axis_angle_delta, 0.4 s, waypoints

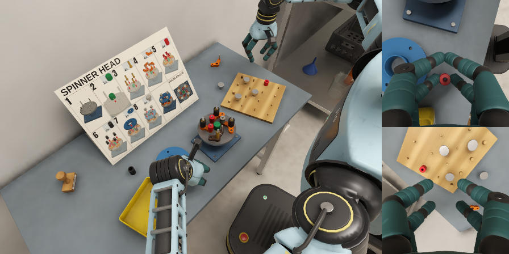R 407 -283 176, 0 0 -100, 74 67 0, 32, tips 19 -24 131, 19 24 131, -19 24 131, -19 -23 131. L 368 168 67, 3 -49 -87, -100 -6 0, 0, tips 18 5 131, 19 -8 131, -19 -15 131, -19 14 131. Base. Camera 184 406 739, 36 -44 -82, -82 -57 -5

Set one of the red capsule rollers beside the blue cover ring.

right position: 0.0 0.0 0.0; gripper: 3.2; thumb: 0.0 0.0 0.1; index: 0.0 0.0 0.0; middle: 0.0 0.0 0.0; ring: 0.0 0.0 0.0
left position: 0.0 0.0 -3.0; rotation: 0.03 0.08 -1.00 0.5; thumb: 0.0 -0.1 -0.1; index: 0.0 0.3 -0.2; middle: 0.0 0.6 -0.2; ring: 0.0 -0.6 -0.2
base: 0.0 0.0 0.0
